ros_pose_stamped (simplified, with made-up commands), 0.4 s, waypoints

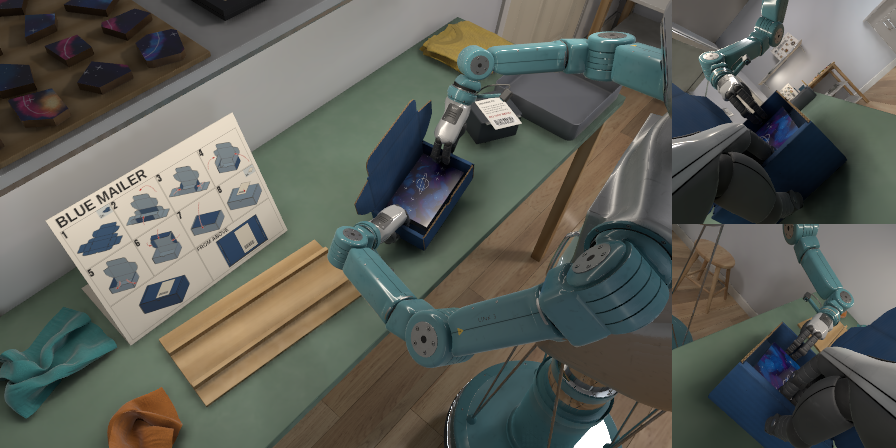R 489 -164 888, 0 -8 -100, -1 100 -8, 4, tips 15 37 124, 21 56 125, 3 56 125. L 485 31 803, 1 -47 -88, -1 88 -47, 4, tips 16 -37 124, 22 -56 125, 4 -56 125. Base. Camera 96 793 1856, 38 -51 -77, -80 -60 1
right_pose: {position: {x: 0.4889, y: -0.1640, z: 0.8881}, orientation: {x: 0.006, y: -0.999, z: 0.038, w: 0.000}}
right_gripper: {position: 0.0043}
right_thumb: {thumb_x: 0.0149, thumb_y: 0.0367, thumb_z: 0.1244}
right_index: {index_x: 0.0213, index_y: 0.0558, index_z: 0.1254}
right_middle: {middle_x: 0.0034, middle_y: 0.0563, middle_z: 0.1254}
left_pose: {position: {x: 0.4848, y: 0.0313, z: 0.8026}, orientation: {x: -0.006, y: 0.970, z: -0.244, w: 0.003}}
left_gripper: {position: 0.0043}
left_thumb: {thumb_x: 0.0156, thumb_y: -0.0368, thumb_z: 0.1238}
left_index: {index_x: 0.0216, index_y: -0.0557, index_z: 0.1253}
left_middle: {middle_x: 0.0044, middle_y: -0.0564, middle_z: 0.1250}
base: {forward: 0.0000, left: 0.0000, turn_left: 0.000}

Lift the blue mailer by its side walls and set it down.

right_pose: {position: {x: 0.4877, y: -0.1483, z: 0.9126}, orientation: {x: 0.005, y: -0.995, z: 0.101, w: -0.001}}
right_gripper: {position: 0.0000}
right_thumb: {thumb_x: 0.0170, thumb_y: 0.0568, thumb_z: 0.1166}
right_index: {index_x: 0.0203, index_y: 0.0437, index_z: 0.1206}
right_middle: {middle_x: 0.0041, middle_y: 0.0490, middle_z: 0.1218}
left_pose: {position: {x: 0.4847, y: 0.0335, z: 0.8023}, orientation: {x: -0.006, y: 0.952, z: -0.307, w: 0.003}}
left_gripper: {position: 0.0000}
left_thumb: {thumb_x: 0.0173, thumb_y: -0.0546, thumb_z: 0.1172}
left_index: {index_x: 0.0203, index_y: -0.0432, index_z: 0.1200}
left_middle: {middle_x: 0.0040, middle_y: -0.0514, middle_z: 0.1221}
base: {forward: 0.0002, left: 0.0005, turn_left: 0.000}
